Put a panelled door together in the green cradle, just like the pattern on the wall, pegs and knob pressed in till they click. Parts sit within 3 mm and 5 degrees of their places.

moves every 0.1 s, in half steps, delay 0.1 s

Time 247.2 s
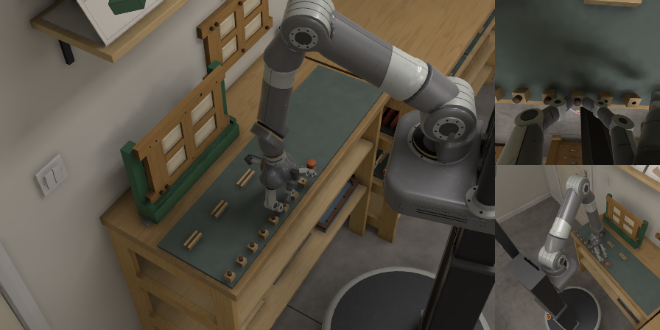C549 R506865536512599492556500583013t500480676i530623659m500517678r470624658e519702526

R500496500i500494505r500493506
R500490500i500493505r500492506
R500484500t500505498
R500480500t500505498i500495504m500493498r500494504
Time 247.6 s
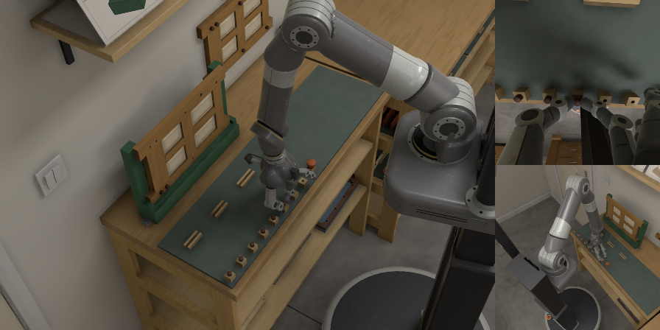C549 R505864536512599492556500583009t500482676i530615665m500515677r470615664e520700525

R500478500t500506498i500495504m500492498r500494504
R496464502t500506498i500493504m500491497r500493504e522472498
R490446505t500507497i500496503m500489496r500493504e531462492
R479436512502500504500t500508497i500496502m500488495r500494504e536456481
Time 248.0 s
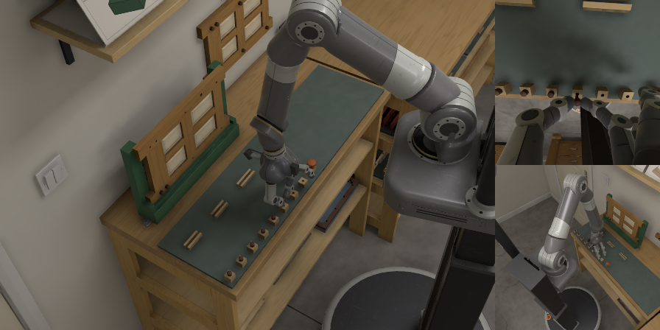C549 R505857536511599492556500583008t500483675i530608670m500515677r470608669e525693524

R469438516505500508500t500509497i500495503m500487495r500495503
R458452519509498515500t500510496i500496502m500486494r500494503
R454470522514498521500i500494503m500485494r500494503
R456490523518498525500i500494503m500484494r500494503
